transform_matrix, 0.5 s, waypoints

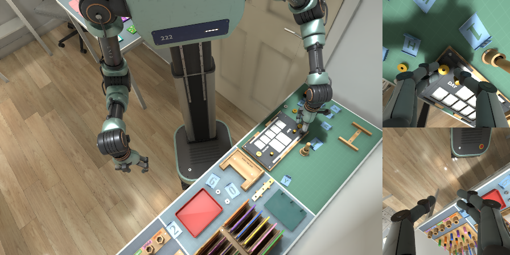R 381 -280 202, 0 0 -100, 0 100 0, 41, tips 0 -30 145, 12 28 147, -12 28 147. L 229 447 51, 1 -1 -100, 96 -29 2, 27, tips 0 23 146, 12 -22 147, -12 -21 146. Base. Camera 738 -23 1069, -50 -2 -87, 12 99 -10
right matrix: -1.000 0.000 -0.002 0.381 0.000 1.000 -0.001 -0.280 0.002 -0.001 -1.000 0.202; gripper: 0.041; thumb: 0.000 -0.030 0.145; index: 0.012 0.028 0.147; middle: -0.012 0.028 0.147
left matrix: 0.289 0.957 0.014 0.229 0.957 -0.289 -0.008 0.447 -0.003 0.016 -1.000 0.051; gripper: 0.027; thumb: 0.000 0.023 0.146; index: 0.012 -0.022 0.147; middle: -0.012 -0.021 0.146
base: 0.000 0.000 0.000

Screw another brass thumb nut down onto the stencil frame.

right thumb: 0.000 -0.029 0.146; index: 0.012 0.029 0.147; middle: -0.012 0.029 0.147
left matrix: 0.289 0.957 0.005 0.227 0.957 -0.288 -0.005 0.448 -0.004 0.006 -1.000 0.044; gripper: 0.013; thumb: 0.000 0.014 0.146; index: 0.012 -0.014 0.147; middle: -0.012 -0.015 0.146
